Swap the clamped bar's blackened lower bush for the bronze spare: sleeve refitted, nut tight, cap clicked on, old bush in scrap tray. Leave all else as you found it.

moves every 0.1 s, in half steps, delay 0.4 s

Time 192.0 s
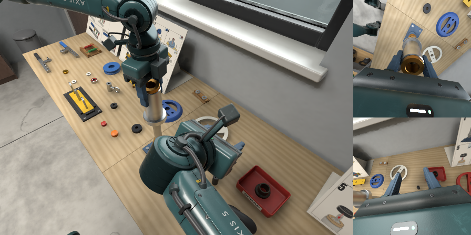C548 R531593316556558559572500431058e536558218 L485592349500600500554500584049e411522356

L497542499
L499530498
L499522498
L499516498
L499516498
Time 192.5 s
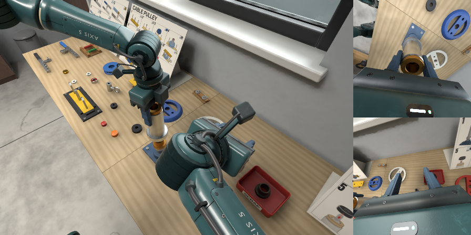C548 R535593317556558559572500431058e536557216 L485611349500600500554500584049e414531356

L499518498
L499518498
L499516498
L497510499
L497502499
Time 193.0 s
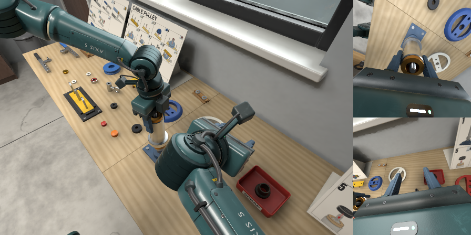C548 R535593317556558559572500431058e536557216 L485618350500600500554500584049e415536356

hold
hold
hold
L500492500500500500500
hold
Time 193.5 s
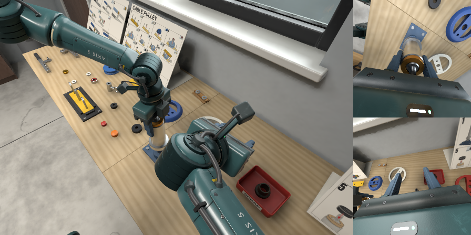C548 R535593317556558559572500431058e536557216 L485622349500600500554500584049e416539356

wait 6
L499492498
L499500498500500500516
hold
hold
hold
L498498501
L497488499
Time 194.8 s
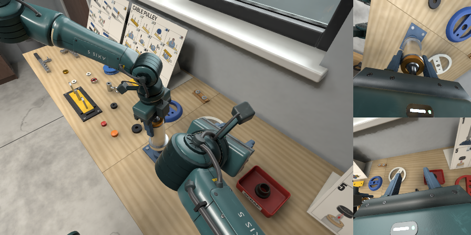C548 R535593317556558559572500431058e536557216 L485622350500600500554500584050e416539356

L500472500
L500452500
L500434500
L500424500
L499428503
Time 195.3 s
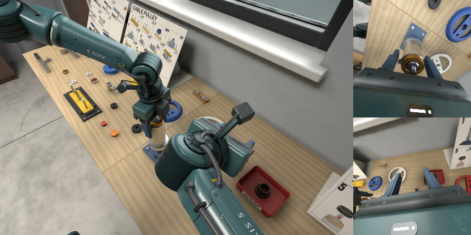C548 R535593317556558559572500431058e536557216 L485621349500600500554500584065e416538356

L490446513
L481470523500500500497
L473500535
L463530543
L457562549
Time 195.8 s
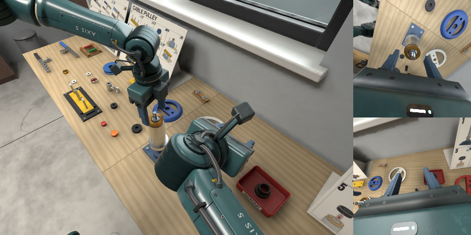C548 R535593317556558559572500431058e536557216 L485605350500600500554500584065e413529357

L454580553
L455590555
L456592552
L457594549
L457592549500500500500
